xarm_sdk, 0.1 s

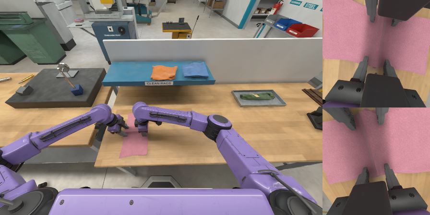R 421 104 14, 0 5 -100, 100 4 0, 43. L 417 220 18, 1 -31 -95, -100 -3 0, 43. Base. Head 0 52. Camera 123 0 630, 62 0 -79, 0 -100 0
right.set_servo_cartesian([420.8, 103.7, 14.5, 179.9, -2.9, 92.2])
right.set_gripper_position(390)
left.set_servo_cartesian([416.9, 220.3, 17.5, 179.9, -17.8, -88.5])
left.set_gripper_position(387)
base.move(0.0, 0.0, 0.0)
head.move(0.1, 52.0)

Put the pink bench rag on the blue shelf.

right.set_servo_cartesian([421.7, 103.8, 11.4, 179.9, -2.8, 91.7])
right.set_gripper_position(362)
left.set_servo_cartesian([418.3, 220.7, 14.4, 179.9, -17.8, -88.5])
left.set_gripper_position(360)
